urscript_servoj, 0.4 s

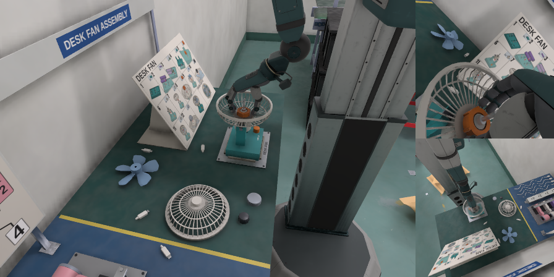R joints 98 70 128 -58 -3, 22 -377 153, -4 -4 -100, -9 -99 4, 48, tips 15 15 125, 22 78 126, 4 78 126. Torso joints 939. Base. Camera 728 -350 608, -76 -16 -63, -17 98 -4
servoj([1.7058, 1.2170, 2.2402, -1.0067, -0.0535])
rq_move(128)
set_thumb([0.015, 0.015, 0.125])
set_index([0.022, 0.078, 0.126])
set_middle([0.004, 0.078, 0.126])
set_torso([0.939])
set_base([0.000, 0.000, 0.0000])

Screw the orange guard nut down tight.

servoj([1.6294, 1.3404, 2.2562, -1.3472, -0.7445])
rq_move(126)
set_base([0.000, 0.000, -0.0002])
